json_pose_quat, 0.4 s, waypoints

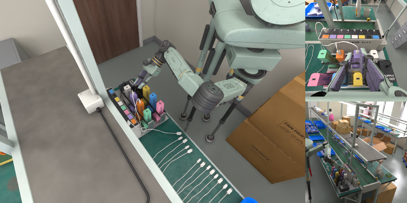R 238 -551 243, 46 -58 -67, -77 -64 2, 20. Base. Camera 831 -431 928, -57 -4 -82, -8 100 0
{"arm": {"position": [0.238, -0.551, 0.243], "rotation": [0.184, 0.828, -0.384, 0.364], "gripper": 0.020}, "base": [0.000, 0.000, 0.000]}

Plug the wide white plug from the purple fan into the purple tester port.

{"arm": {"position": [0.272, -0.484, 0.289], "rotation": [0.165, 0.830, -0.446, 0.291]}}
